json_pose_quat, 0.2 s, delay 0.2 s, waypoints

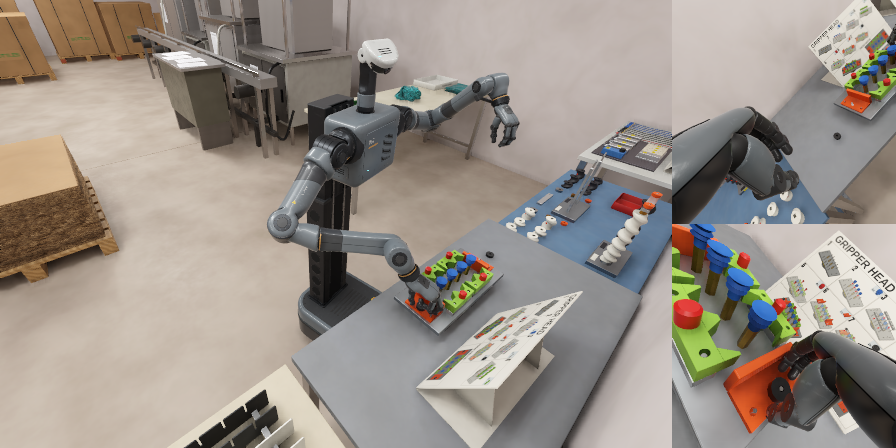R 511 -287 88, 1 0 -100, 97 25 1, 44, tips 16 17 123, 26 77 124, 6 77 125, -13 40 66. L 447 380 410, 0 0 -100, -91 42 -1, 22, tips 17 -27 124, 25 -66 125, 6 -66 124, -13 -40 67. Base. Camera 680 -970 898, -49 63 -61, 78 63 2
{"right": {"position": [0.511, -0.287, 0.088], "rotation": [0.001, 0.614, 0.789, 0.003], "gripper": 0.044, "thumb": [0.016, 0.017, 0.123], "index": [0.026, 0.077, 0.124], "middle": [0.006, 0.077, 0.125], "ring": [-0.013, 0.040, 0.066]}, "left": {"position": [0.447, 0.380, 0.410], "rotation": [0.002, -0.538, 0.843, -0.002], "gripper": 0.022, "thumb": [0.017, -0.027, 0.124], "index": [0.025, -0.066, 0.125], "middle": [0.006, -0.066, 0.124], "ring": [-0.013, -0.040, 0.067]}, "base": [0.000, 0.000, 0.000]}

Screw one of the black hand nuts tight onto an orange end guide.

{"right": {"position": [0.511, -0.287, 0.087], "gripper": 0.032, "thumb": [0.016, 0.023, 0.123], "index": [0.026, 0.072, 0.125], "middle": [0.006, 0.070, 0.124]}, "left": {"position": [0.448, 0.379, 0.410], "rotation": [-0.002, -0.538, 0.843, -0.004]}, "base": [0.000, 0.000, 0.001]}
